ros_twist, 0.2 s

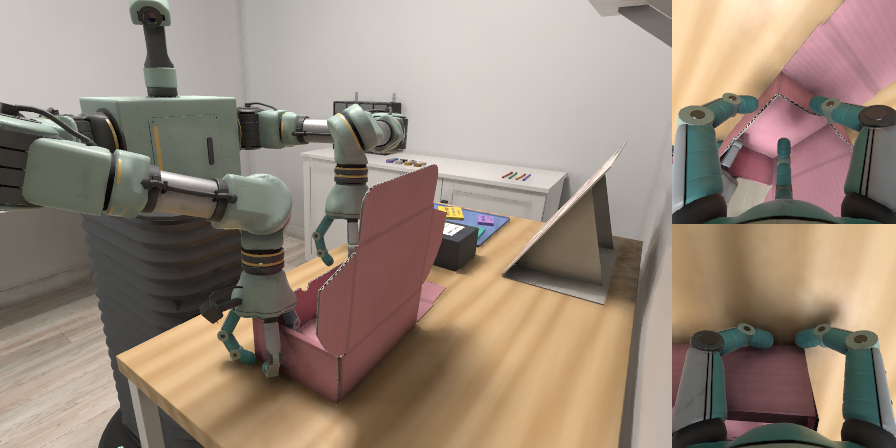R 497 -159 1, 7 -11 -99, -87 48 -12, 27, tips 0 -22 133, 20 11 133, -17 10 129. L 489 60 84, 7 -10 -99, 31 95 -7, 64, tips 0 40 141, 34 -20 142, -35 -20 142. Base. Camera 879 -479 396, -58 74 -33, 79 62 1

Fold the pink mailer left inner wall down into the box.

right_twist: {linear: {x: 0.000, y: 0.000, z: 0.000}, angular: {x: 0.00, y: 0.00, z: 0.00}}
right_gripper: {position: 0.046}
right_thumb: {thumb_x: 0.000, thumb_y: 0.000, thumb_z: 0.000}
right_index: {index_x: 0.000, index_y: 0.000, index_z: 0.000}
right_middle: {middle_x: -0.005, middle_y: 0.002, middle_z: 0.003}
left_twist: {linear: {x: 0.019, y: 0.084, z: 0.037}, angular: {x: -0.13, y: 0.08, z: 0.21}}
left_gripper: {position: 0.055}
left_thumb: {thumb_x: 0.000, thumb_y: -0.024, thumb_z: -0.030}
left_index: {index_x: -0.022, index_y: 0.017, index_z: -0.031}
left_middle: {middle_x: 0.019, middle_y: 0.015, middle_z: -0.030}
cmd_vel: {linear: {x: 0.000, y: 0.000}, angular: {z: 0.00}}
